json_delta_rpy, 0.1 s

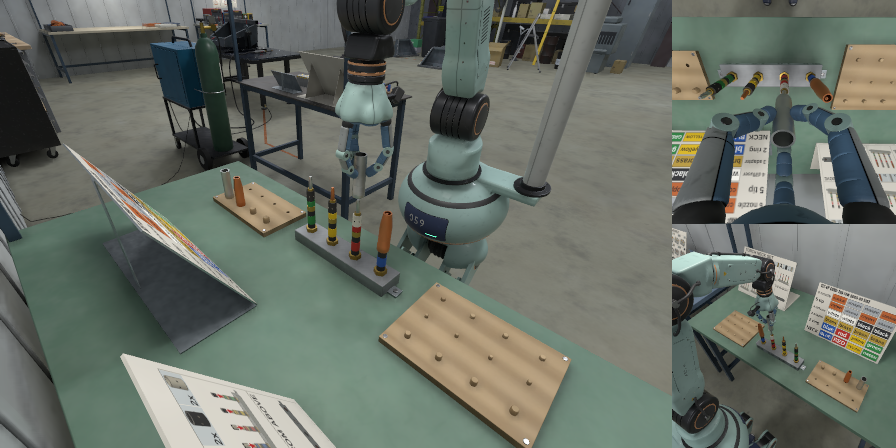R 402 36 239, 1 0 -100, 49 87 0, 19, tips 0 -18 146, 16 7 146, -14 9 146. Base. Camera 833 404 496, -59 -58 -56, -71 70 2

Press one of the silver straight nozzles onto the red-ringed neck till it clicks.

{"arm": {"position": {"x": -0.1, "y": 0.0, "z": -1.8}, "grip": 0.03}}
